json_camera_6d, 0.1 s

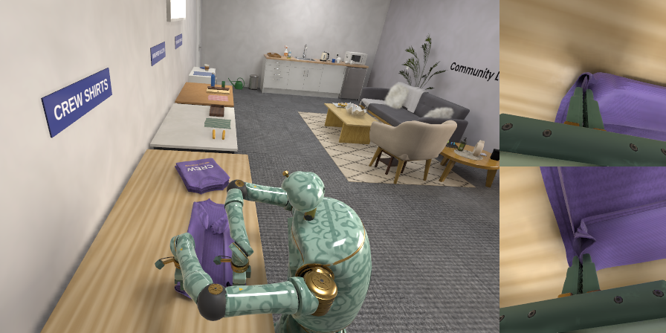R -50 482 1129, -9 88 46, -6 -47 88, 3. L -259 466 1117, -9 89 45, -7 -46 89, 4. Base. Camera 1781, 9 -88 -46
{"right": {"position": [-0.050, 0.482, 1.129], "rotation": [-0.994, -0.051, -0.098, -0.063, -0.469, 0.881], "gripper": 0.003}, "left": {"position": [-0.259, 0.466, 1.117], "rotation": [-0.993, -0.052, -0.103, -0.068, -0.457, 0.887], "gripper": 0.004}, "base": [0.000, 0.000, 0.000]}

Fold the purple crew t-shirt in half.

{"right": {"position": [-0.050, 0.453, 1.135], "rotation": [-0.994, -0.050, -0.097, -0.064, -0.458, 0.887], "gripper": 0.000}, "left": {"position": [-0.259, 0.437, 1.122], "rotation": [-0.990, -0.077, -0.116, -0.071, -0.438, 0.896], "gripper": 0.000}, "base": [0.000, 0.000, 0.000]}
